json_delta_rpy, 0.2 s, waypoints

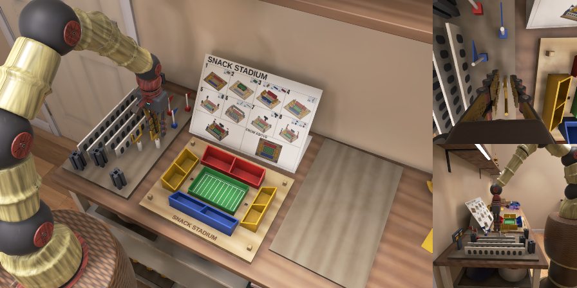R 582 82 89, 0 0 -100, 5 -100 0, 20. Base. Camera -91 -569 1085, 55 34 -76, 51 -86 -1

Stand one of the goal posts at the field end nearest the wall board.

{"arm": {"position": {"x": -0.6, "y": -0.3, "z": -0.3}, "rotation": {"roll": -0.2, "pitch": -0.1, "yaw": 0.3}, "grip": 0.00}, "base": {"forward": 0.0, "left": 0.8, "turn_left": 0.0}}
